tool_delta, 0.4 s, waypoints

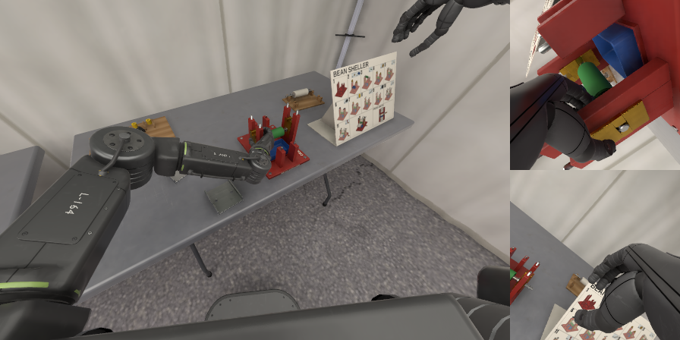R 314 109 432, -12 96 27, -41 -29 86, 35, tips 12 15 104, 18 63 105, 3 63 105, -11 64 102, -23 65 92. L 7 423 509, -46 21 86, -89 -5 -46, 35, tips 13 -15 104, 17 -63 105, 4 -63 106, -10 -63 102, -23 -65 91. Base. Camera 1268, 0 77 64, 100 0 0

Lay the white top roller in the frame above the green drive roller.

R500500500500500500501t500500500i500500500m500500500r500501500l500500500 L403505460500500500501t500500500i500500500m500500500l500500500 B500500500
